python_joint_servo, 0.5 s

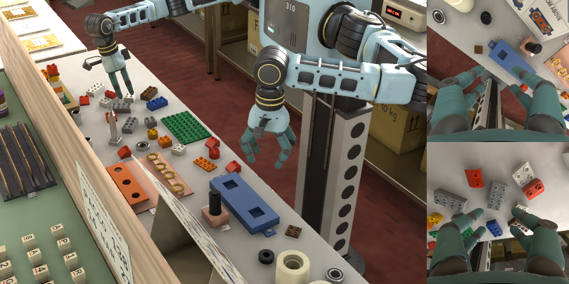R joints 53 52 -50 83 -105 106 -53, 480 -332 80, -21 5 -98, -23 -97 0, 44, tips 19 -30 131, 19 30 131, -19 30 131, -19 -30 131. L joints 103 81 -96 123 -84 95 -8, 388 324 193, 0 -1 -100, 64 -76 0, 44, tips 19 30 131, 19 -30 131, -19 -30 131, -19 30 131. Torso joints 756. Base. Camera 954 1109 899, -40 -72 -57, -87 49 -2
right.servo_j([0.925, 0.902, -0.875, 1.451, -1.840, 1.842, -0.928])
right.gripper.move(0.044)
right.move_thumb(0.019, -0.030, 0.131)
right.move_index(0.019, 0.030, 0.131)
right.move_middle(-0.019, 0.030, 0.131)
right.move_ring(-0.019, -0.030, 0.131)
left.servo_j([1.797, 1.419, -1.670, 2.146, -1.472, 1.655, -0.141])
left.gripper.move(0.044)
left.move_thumb(0.019, 0.030, 0.131)
left.move_index(0.019, -0.030, 0.131)
left.move_middle(-0.019, -0.030, 0.131)
left.move_ring(-0.019, 0.030, 0.131)
torso.move(0.756)
base.move(0.000, 0.000, 0.000)

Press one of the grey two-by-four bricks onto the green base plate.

right.servo_j([0.929, 0.894, -0.878, 1.441, -1.844, 1.843, -0.931])
right.gripper.move(0.045)
right.move_thumb(0.019, -0.031, 0.131)
right.move_index(0.019, 0.031, 0.131)
left.servo_j([1.795, 1.414, -1.671, 2.138, -1.474, 1.652, -0.145])
